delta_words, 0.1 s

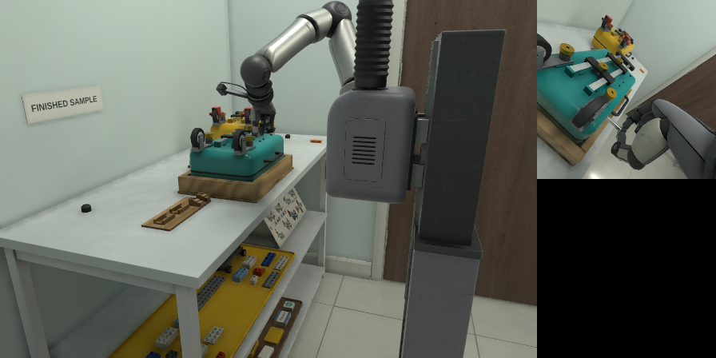R -28 216 1027, -11 99 4, 35 0 94, 4, tips 15 26 90, 15 47 92, 6 38 52, -8 36 47. Base. Camera 1153, 0 31 95, 100 1 0

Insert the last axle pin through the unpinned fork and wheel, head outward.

R down 17 away 1 tipaway 0 close 4t500504498i500494497m500500500r500499501 B500500500
